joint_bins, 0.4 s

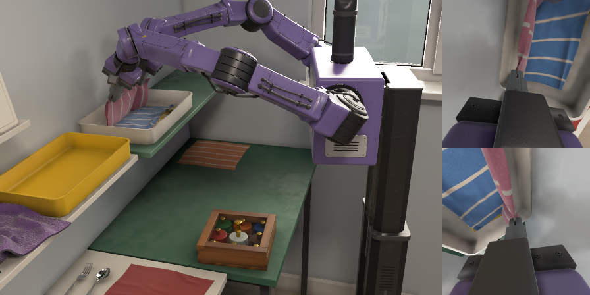R joints 131 -3 42 56 -36 -97 -2, 663 -111 1242, 40 -43 -81, 85 -17 51, 2. L joints 121 16 64 59 -37 -70 -50, 696 55 1244, 44 -33 -84, -84 17 -51, 2. Torso joints 837. Base. Camera 212 1430 1709, 12 -90 -41, -99 -11 -3

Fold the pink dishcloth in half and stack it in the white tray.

140 133 125 163 124 142 143 0 137 145 119 167 115 147 139 0 128 128 128 128
